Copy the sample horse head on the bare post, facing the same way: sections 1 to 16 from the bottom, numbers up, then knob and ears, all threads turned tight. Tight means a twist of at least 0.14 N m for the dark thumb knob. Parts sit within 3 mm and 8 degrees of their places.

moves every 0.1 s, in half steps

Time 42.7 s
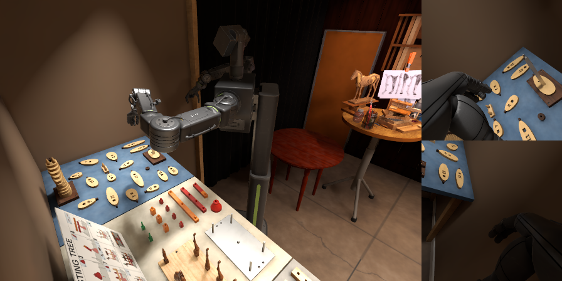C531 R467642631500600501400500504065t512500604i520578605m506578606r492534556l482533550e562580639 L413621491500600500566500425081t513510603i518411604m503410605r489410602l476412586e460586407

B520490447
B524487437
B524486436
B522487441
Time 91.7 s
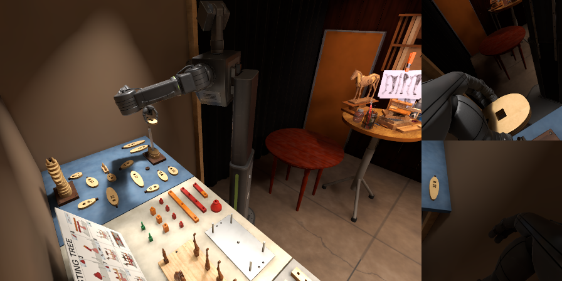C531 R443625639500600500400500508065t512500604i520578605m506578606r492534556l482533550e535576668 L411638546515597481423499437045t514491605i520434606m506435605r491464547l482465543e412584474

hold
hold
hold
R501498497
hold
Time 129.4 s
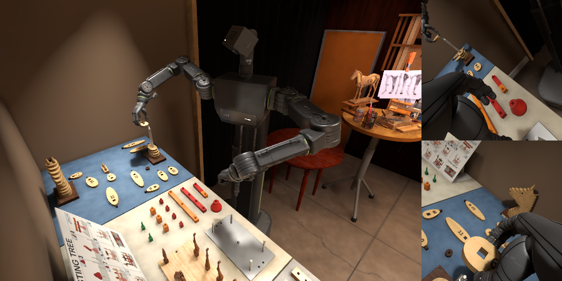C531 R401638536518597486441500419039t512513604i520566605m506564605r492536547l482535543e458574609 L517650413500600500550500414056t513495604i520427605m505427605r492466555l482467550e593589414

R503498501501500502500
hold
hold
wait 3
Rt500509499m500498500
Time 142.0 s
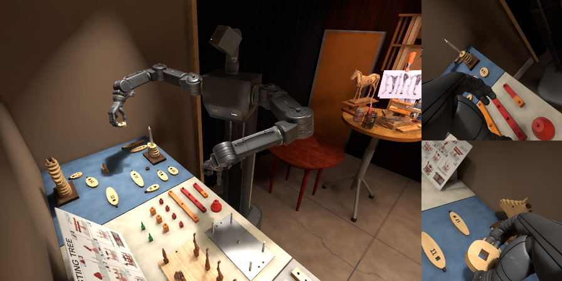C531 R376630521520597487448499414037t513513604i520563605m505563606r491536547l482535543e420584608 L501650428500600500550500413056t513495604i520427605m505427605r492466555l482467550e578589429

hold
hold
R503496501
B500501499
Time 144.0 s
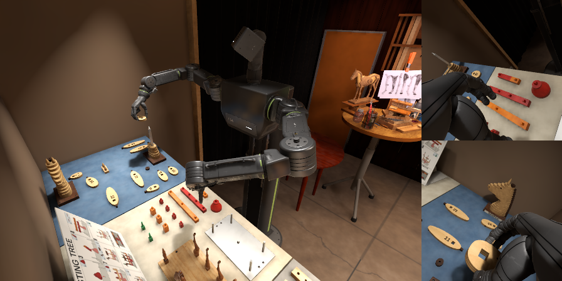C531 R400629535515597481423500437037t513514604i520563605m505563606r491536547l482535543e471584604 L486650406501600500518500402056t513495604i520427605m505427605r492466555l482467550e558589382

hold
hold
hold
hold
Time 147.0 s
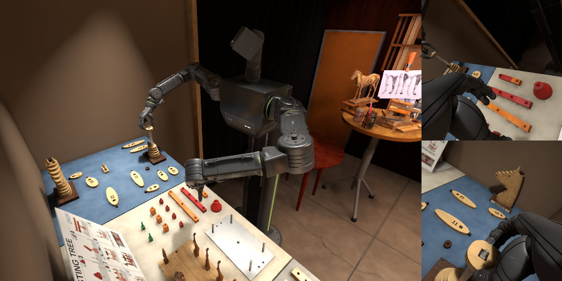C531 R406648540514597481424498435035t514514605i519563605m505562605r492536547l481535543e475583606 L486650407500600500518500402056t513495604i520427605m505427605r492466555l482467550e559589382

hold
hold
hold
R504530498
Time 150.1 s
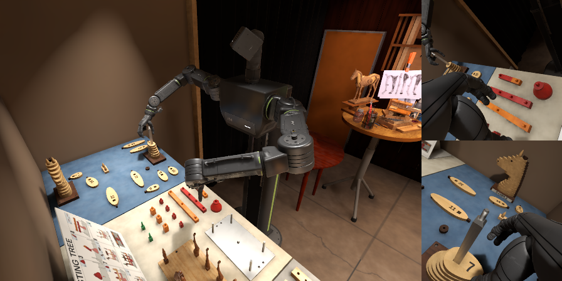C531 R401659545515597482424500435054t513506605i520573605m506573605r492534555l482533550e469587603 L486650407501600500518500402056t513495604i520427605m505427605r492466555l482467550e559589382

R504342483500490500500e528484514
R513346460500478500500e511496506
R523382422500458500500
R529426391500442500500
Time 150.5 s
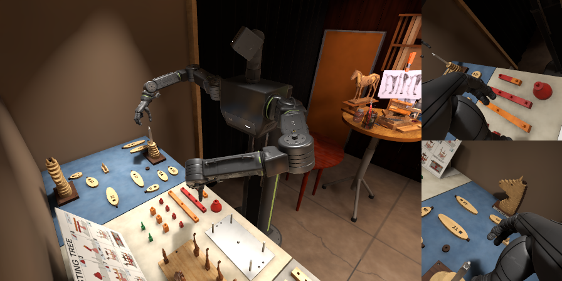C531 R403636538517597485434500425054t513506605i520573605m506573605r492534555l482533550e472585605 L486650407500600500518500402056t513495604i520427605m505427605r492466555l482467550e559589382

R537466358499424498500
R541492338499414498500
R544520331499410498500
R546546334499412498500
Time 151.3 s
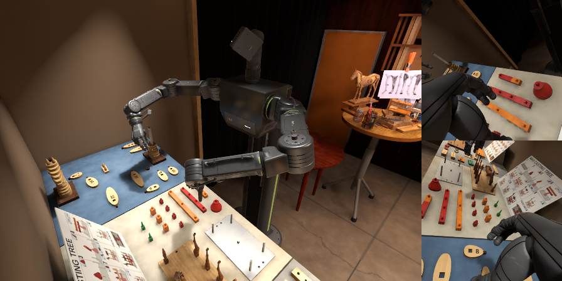C531 R416651490524597505518500402054t513506605i520573605m506573605r492534555l482533550e442599574 L486650407500600500518500402056t513495604i520427605m505427605r492466555l482467550e559589382

R535636385499440503500e452568353
R533644394501444502500
R529652407501450502500
R526652419501458502500
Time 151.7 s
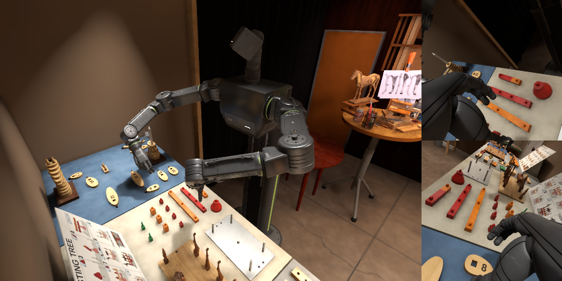C531 R420675473522597512548500412054t513506605i520573605m506573605r492534555l482533550e435611550 L486650407500600500518500402056t513495604i520427605m505427605r492466555l482467550e559589382

R520638441499470503500
R513614464499482503500
R507574486
hold
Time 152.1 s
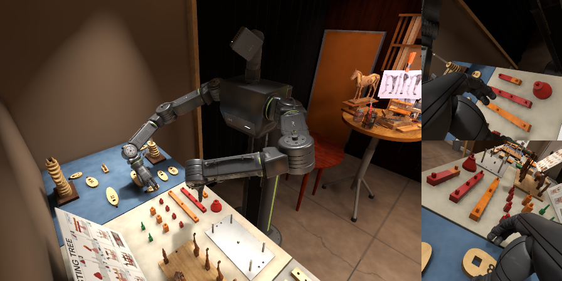C531 R423693467521597514557499418054t513506605i520573605m506573605r492534555l482533550e438622533 L486650407500600500518500402056t513495604i520427605m505427605r492466555l482467550e559589382

hold
hold
hold
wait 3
R501498502500498500500
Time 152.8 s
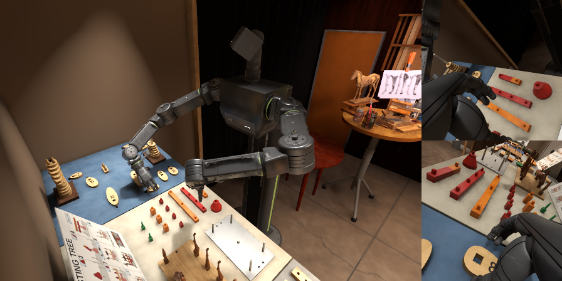C531 R422693467520597514557500418054t513506605i520573605m506573605r492534555l482533550e439623533 L486650407500600500518500402056t513495604i520427605m505427605r492466555l482467550e559589382

hold
R501498502
hold
hold
R502516504497502499500t500505500i500495500m500495500
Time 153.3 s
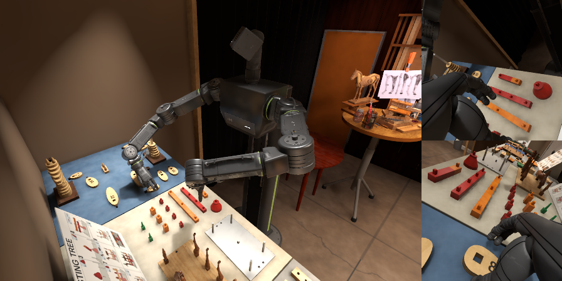C531 R422693467520597514558500418054t513506605i520573605m506573605r492534555l482533550e439623533 L486650407500600500518500402056t513495604i520427605m505427605r492466555l482467550e559589382

R502532504495502498500t500511500i500489500m500489500
R503532503t499511500i500488500m500488500
R503518501495500498500t499511500i500488500m500488500
Rt500502500i500497500m500495501
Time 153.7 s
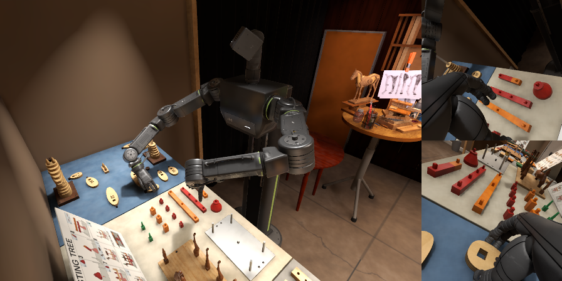C531 R422697467522597512557497418036t513514605i520563606m506562605r492534555l482533550e440625531 L486650407500600500518500402056t513495604i520427605m505427605r492466555l482467550e559589382

Rt500508498i499497499m499498499r500500499l500500499
Rt501518496i499493498m499495498r500500497l500500498
Rt502524494i499490498m499493497l501500498
Rt502522494m500492497l501500498
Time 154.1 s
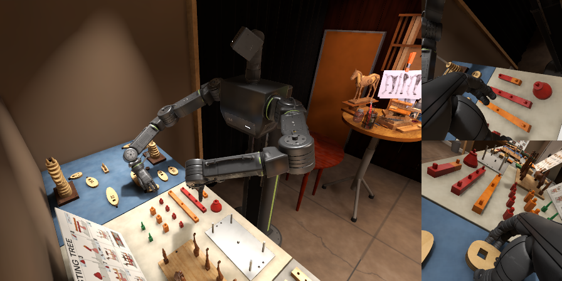C531 R422698467522597511557496418034t513516604i520563605m505562605r492534553l482533548e440626531 L486650407500600500518500402056t513495604i520427605m505427605r492466555l482467550e559589382

Rt501523494i498487497m500489497r500500498l501501498
R503486501503502501500t501518496i499489498m500491498r500500498e494488502
R503456501506504504500t500515497i499490498m500492498r500500498l500500498e485470520
R500414500506520504500t501513498i499491499m500494499r500500498l500500498e477450553
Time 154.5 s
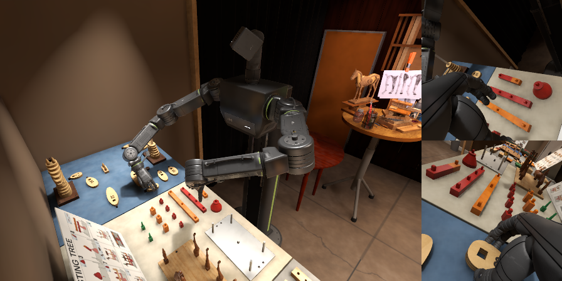C531 R422694467521597512556499417034t513516604i520563605m506562605r492534551l482534546e439624532 L486650407501600500518500402056t513495604i520427605m505427605r492466555l482467550e559589382

R497374503503544503500t500512498i499492499r500500498e473430590
R494348507503568501500t501511498i499493499m500495499r500500498l500500498e478418612
R493334509500582500500t501511498i499494499m500496499r500501498e487410617
R492330508499588498500l500501499
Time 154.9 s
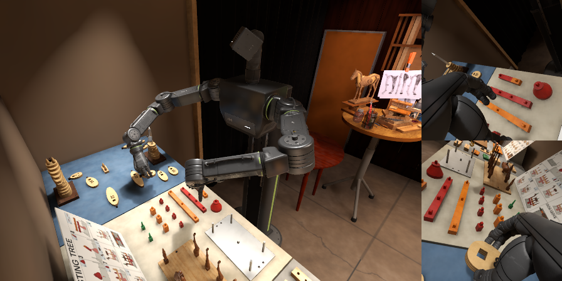C531 R420671468522597506523501403035t513515604i520562606m506562605r492534548l482534544e435611549 L486650407500600500518500402056t513495604i520427605m505427605r492466555l482467550e559589382

R493328505497590499500t501510499l500501499
R493330505497588499500r499501499
R493332505499588498500
R495348504498580496500t501510499i500495499m499497499r500501499
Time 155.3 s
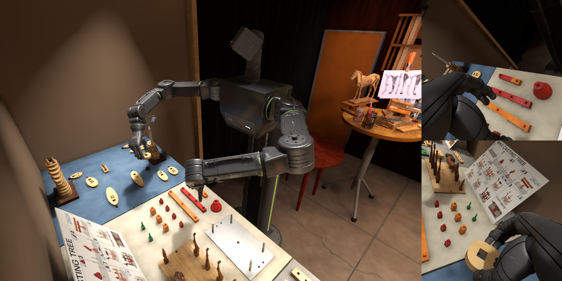C531 R419644468522597495474500403035t513514605i520562606m506562605r491535547l482535543e437598563 L486650407501600500518500402056t513495604i520427605m505427605r492466555l482467550e559589382

R497372503498568496500r500501500
R499410503497548499500
R499448503t501509498
hold
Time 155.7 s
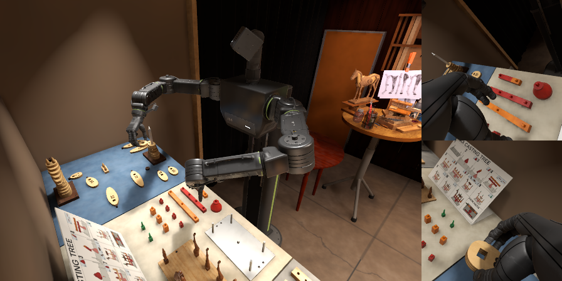C531 R418629468520597488450500414035t513515605i520562606m505562605r492536547l482535543e438592567 L486650407500600500518500402056t513495604i520427605m505427605r492466555l482467550e559589382

hold
R502498499
hold
B500499499
B500496491
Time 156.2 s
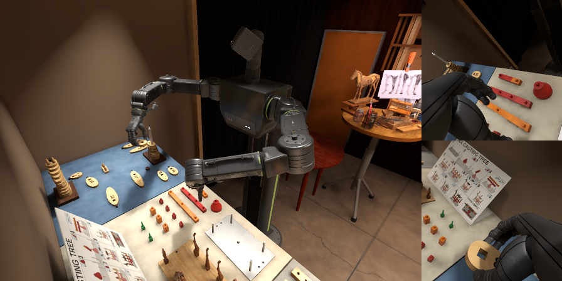C531 R418629468520597488449500414035t513515604i520562606m505562605r492536547l482535543e438592567 L486650407500600500518500402056t513495604i520427605m505427605r492466555l482467550e559589382

B500489475
B501480457
B501473443
B500469434
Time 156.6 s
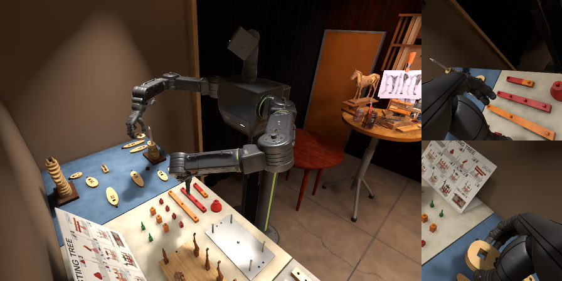C531 R410629488519597486440500420035t513515604i520562606m505562605r492536547l482535543e440592585 L471650420500600500507500400056t513495604i520427605m505427605r492466555l482467550e540589388

B500468431
B500469433
B500473441
B500479454
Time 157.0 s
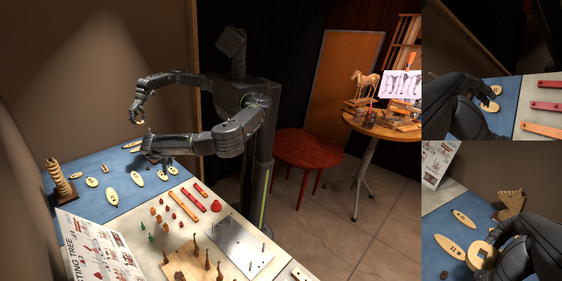C531 R400629527516597482426500432035t513515604i520562606m505562605r492536547l482535543e449592615 L448650449501600500488500401056t513495604i520427605m505427605r492466555l482467550e510589403

B500487471
hold
hold
hold
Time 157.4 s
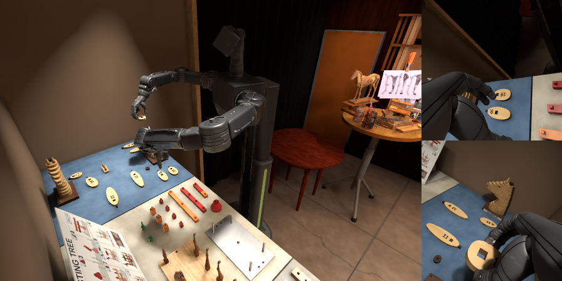C531 R400629537515597481423500436035t513515604i520562606m505562605r492536547l482535543e452592623 L443650456501600500483500401056t513495604i520427605m505427605r492466555l482467550e503589408

hold
hold
R501518508
R501536506
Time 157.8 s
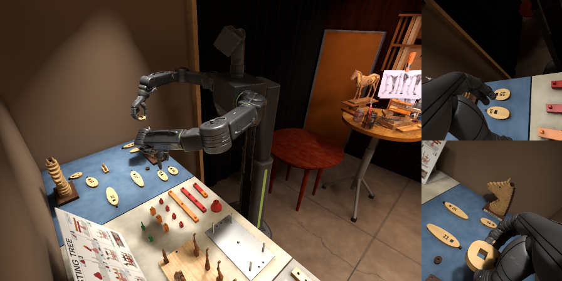C531 R400630537515597481423500436035t513515604i520562606m505562605r492536547l482535543e452592623 L443650456500600500483500401056t513495604i520427605m505427605r492466555l482467550e503589408

R502550504
R502548504 L503500497
R503534503
R503518503500502500500t500509499i499494499m501497499
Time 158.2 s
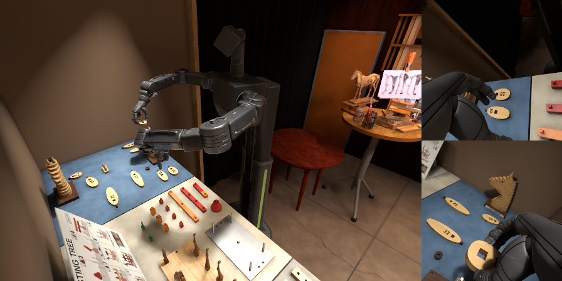C531 R399637537515597482423500436035t513515604i520562606m505562605r492536547l482535543e453595623 L443650456500600500483500401056t513495604i520427605m505427605r492466555l482467550e503589408

hold
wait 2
R502498499
hold
R502498499
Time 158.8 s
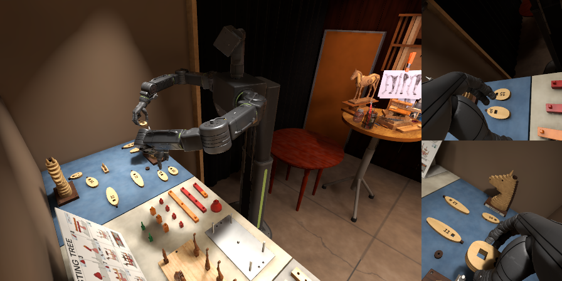C531 R400638538515597481423500437035t513514604i520562606m506562605r492536547l482535543e453595623 L443650456500600500483500401056t513495604i520427605m505427605r492466555l482467550e503589408

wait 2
R526506510498502501500t502516497i498491498m500493498r500500501l500500501
R546514521496504502500t503526494i498486497m499489497
R547524523t503530491i498484496m499487496
R532528514r500500499l500500499
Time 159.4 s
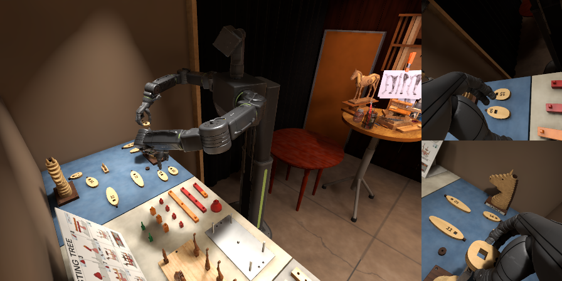C531 R404640540514597480422498438033t513516605i519562605m505561605r492536548l482535544e457595627 L443650456501600500483500401056t513495604i520427605m505427605r492466555l482467550e503589408

R513534505500502500500m500487496
R504534500
R502536499
R504530498
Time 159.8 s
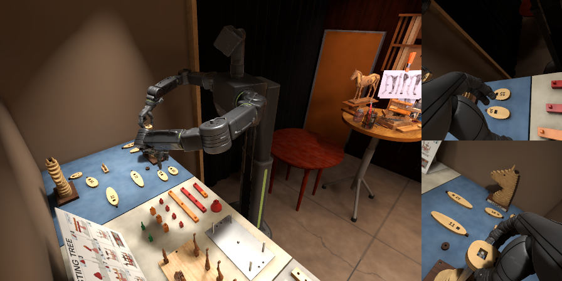C531 R405646541514597480421499439033t513516605i520562605m506561605r492536547l481535543e458597628 L443650456501600500483500401056t513495604i520427605m505427605r492466555l482467550e503589408

R504522498 L504498500
hold
hold
hold
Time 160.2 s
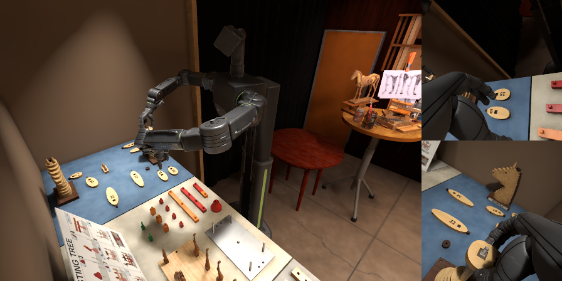C531 R406649541514597480421499439033t513516605i520562605m506561605r492536547l481535543e457598628 L443650456500600500483500401056t513495604i520427605m505427605r492466555l482467550e503589408

hold
R503526501
R503558501
R502590499
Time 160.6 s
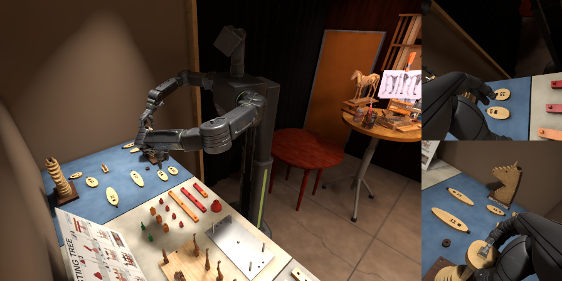C531 R406652541514597480421499439033t513516605i520562605m506561605r492536547l481535543e457599627 L443650456500600500483500401056t513495604i520427605m505427605r492466555l482467550e503589408

R502604499e486528482
R504600498
R504586500t502522494i499488497m499490497
R502556499t500508499i500496499m500497499
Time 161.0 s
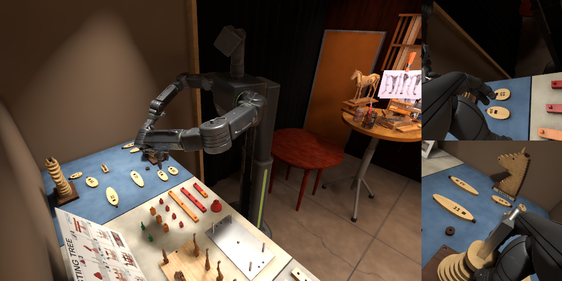C531 R406668541514597479421499439033t513515605i520562605m506561605r492536547l481535543e455603625 L443650456500600500483500401056t513495604i520427605m505427605r492466555l482467550e503589408

Rt500499500i500501500m500501500
Rt500499500i500502500
Rt500499500i500502500m500502500
Rt500499500i500502500m500502500
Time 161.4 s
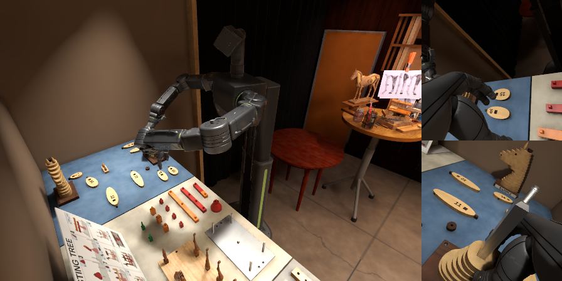C531 R406672541514597480421498439038t513513605i520564605m506563605r492536547l481535543e455604624 L443650456500600500483500401056t513495604i520427605m505427605r492466555l482467550e503589408

Rt500495500i500505500m500506500r500499501l500500501
Rt500494500i500506500m500507500r500499504l501498502
Rt500496500r500499503l501499504
Rr500499506
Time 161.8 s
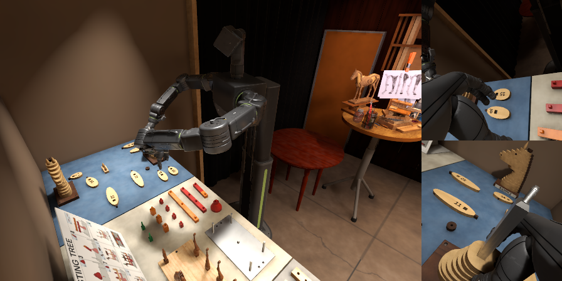C531 R406672541514597480421499439049t513508605i520570605m506570605r492535550l482533546e455604624 L443650456500600500483500401056t513495604i520427605m505427605r492466555l482467550e503589408

Rm499501500l500500502
Rl500500501
Rr500500502l500500501
Rt500501500l500500501
Rl500500501
Rl500500501
Rl500500501
Rl500500501
hold
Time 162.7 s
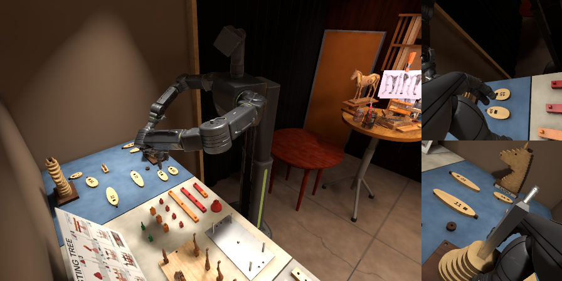C531 R406672541514597480421498439049t513508605i520570605m505571605r492534555l482533549e455604624 L443650456500600500483500401056t513495604i520427605m505427605r492466555l482467550e503589408

R499488507t500498500i500502500m500502500
R490466517502500499500l501499501
R481440528
R475422533
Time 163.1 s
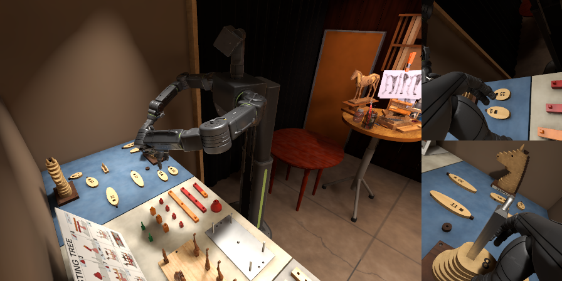C531 R403666543514597480421499439053t513507605i520572605m505572605r492534555l482532550e456603625 L443650456500600500483500401056t513495604i520427605m505427605r492466555l482467550e503589408

R481396526
R489364516
R503346492
R519350468
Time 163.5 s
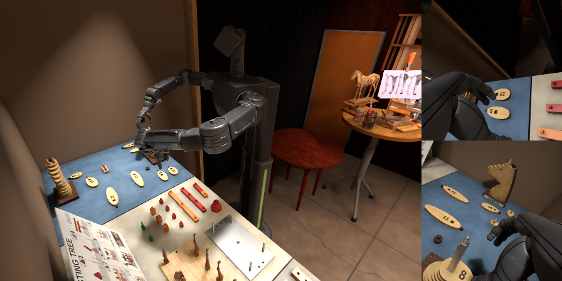C531 R401646545514597480421499439053t513507605i520572605m505572605r492534555l482532550e458597629 L443650456501600500483500401056t513495604i520427605m505427605r492466555l482467550e503589408

R535394435501500497500e473474479
R550456404e457488460
R559522383502502499500
R563574375
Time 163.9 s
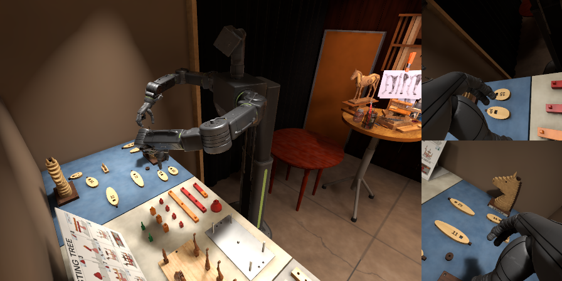C531 R409639531515597481420500439053t513507605i520572605m505572605r492534555l482532550e453594624 L443650456500600500483500401056t513495604i520427605m505427605r492466555l482467550e503589408

R564606376
R564624381498502501500
R562636386
R558644392e464590400
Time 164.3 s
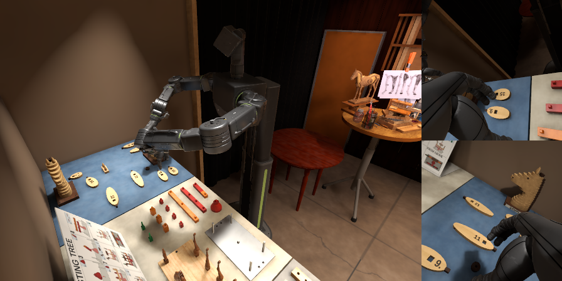C531 R418659511515597481420500440053t513507605i520572605m505572605r492534555l482532550e444604610 L443650456500600500483500401056t513495604i520427605m505427605r492466555l482467550e503589408

R555650400498502501500e476596399
R552656408
R543650427
R531634450
